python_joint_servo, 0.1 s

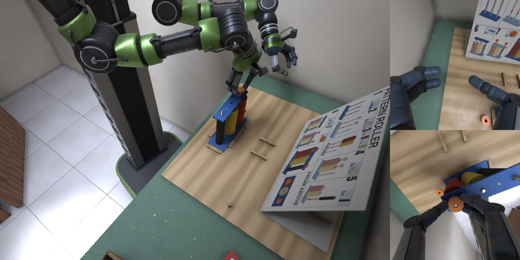R joints -48 15 87 23 -70 143, 404 204 184, -1 -2 -100, -11 -99 2, 21, tips 0 -20 145, 12 18 146, -12 19 146. L joints 48 -12 105 57 -86 39, 457 418 171, 68 18 -71, 25 -97 0, 46, tips 0 32 129, 12 -31 131, -12 -31 131. Torso joints 834. Base. Camera 737 -283 687, -48 40 -78, 67 74 -4
right.servo_j([-0.846, 0.265, 1.519, 0.400, -1.227, 2.502])
right.gripper.move(0.021)
right.move_thumb(0.000, -0.020, 0.145)
right.move_index(0.012, 0.018, 0.146)
right.move_middle(-0.012, 0.019, 0.146)
left.servo_j([0.831, -0.207, 1.828, 0.991, -1.494, 0.683])
left.gripper.move(0.046)
left.move_thumb(0.000, 0.032, 0.129)
left.move_index(0.012, -0.031, 0.131)
left.move_middle(-0.012, -0.031, 0.131)
torso.move(0.834)
base.move(0.000, 0.000, 0.000)

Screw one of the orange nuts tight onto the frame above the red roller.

right.servo_j([-0.870, 0.241, 1.553, 0.278, -1.154, 2.705])
right.gripper.move(0.020)
right.move_thumb(0.000, -0.021, 0.145)
right.move_index(0.012, 0.019, 0.146)
right.move_middle(-0.012, 0.020, 0.146)
left.move_index(0.012, -0.032, 0.131)
